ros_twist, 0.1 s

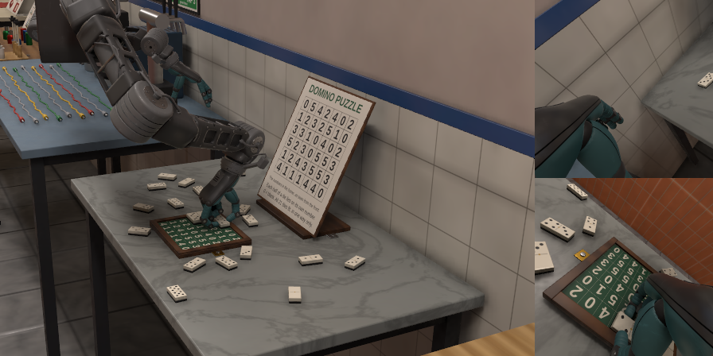R 335 -305 11, 16 8 -98, -92 -35 -18, 11, tips 18 28 107, 18 64 108, 7 45 63, -10 43 56. L 295 351 154, 0 0 -100, -100 0 0, 96, tips 15 12 123, 21 -106 124, 4 -106 125, -13 -107 122. Camera 166 -2021 755, 15 93 -34, 99 -15 2

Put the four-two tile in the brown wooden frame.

right_twist: {linear: {x: 0.000, y: 0.000, z: 0.000}, angular: {x: 0.00, y: 0.00, z: 0.00}}
right_gripper: {position: 0.008}
right_thumb: {thumb_x: -0.004, thumb_y: -0.036, thumb_z: 0.015}
right_index: {index_x: -0.010, index_y: 0.040, index_z: 0.020}
right_middle: {middle_x: 0.000, middle_y: 0.000, middle_z: 0.000}
right_ring: {ring_x: 0.000, ring_y: 0.000, ring_z: 0.000}
left_twist: {linear: {x: 0.000, y: 0.000, z: 0.000}, angular: {x: 0.00, y: 0.00, z: 0.00}}
left_gripper: {position: 0.096}
left_thumb: {thumb_x: 0.000, thumb_y: 0.000, thumb_z: 0.000}
left_index: {index_x: 0.000, index_y: 0.000, index_z: 0.000}
left_middle: {middle_x: 0.000, middle_y: 0.000, middle_z: 0.000}
left_ring: {ring_x: 0.000, ring_y: 0.000, ring_z: 0.000}
